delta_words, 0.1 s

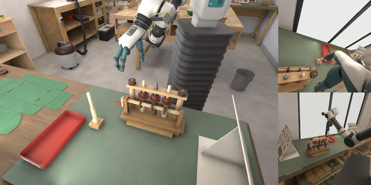R -27 293 528, 0 100 0, -77 0 -63, 94, tips 15 -8 124, 24 99 126, 6 102 125, -10 40 66, -22 39 59. Base. Camera 607, 0 65 76, 100 -1 0

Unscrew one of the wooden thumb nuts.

R right 1 down 14 away 1 cw 8 close 20t500512500i500488500m500488500r500500500l500500500 B500500500
